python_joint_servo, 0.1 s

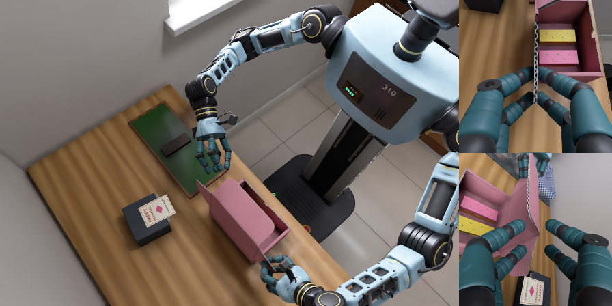R joints 20 46 -17 108 96 -56 -8, 528 -135 257, 40 83 -38, 68 1 74, 23, tips 18 -19 131, 19 20 131, -19 20 131, -19 -20 131. L joints 49 28 -32 66 84 -89 18, 575 148 164, 0 -68 -73, -100 -1 0, 0, tips 19 6 130, 19 -6 131, -19 -6 131, -19 6 131. Torso joints 783. Base. Camera 776 160 1079, -32 -33 -89, -77 64 4
right.servo_j([0.357, 0.807, -0.300, 1.886, 1.680, -0.970, -0.133])
right.gripper.move(0.023)
right.move_thumb(0.018, -0.019, 0.131)
right.move_index(0.019, 0.020, 0.131)
right.move_middle(-0.019, 0.020, 0.131)
right.move_ring(-0.019, -0.020, 0.131)
left.servo_j([0.858, 0.489, -0.557, 1.146, 1.464, -1.554, 0.313])
left.gripper.move(0.000)
left.move_thumb(0.019, 0.006, 0.130)
left.move_index(0.019, -0.006, 0.131)
left.move_middle(-0.019, -0.006, 0.131)
left.move_ring(-0.019, 0.006, 0.131)
torso.move(0.783)
base.move(0.000, 0.000, 0.000)

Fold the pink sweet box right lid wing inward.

right.servo_j([0.512, 0.821, -0.388, 1.782, 1.661, -1.120, 0.073])
right.move_index(0.019, 0.019, 0.131)
left.servo_j([0.857, 0.490, -0.556, 1.147, 1.465, -1.555, 0.313])
left.move_thumb(0.019, -0.017, 0.116)
left.move_index(0.019, 0.031, 0.100)
left.move_middle(-0.019, 0.031, 0.100)
left.move_ring(-0.019, -0.032, 0.100)
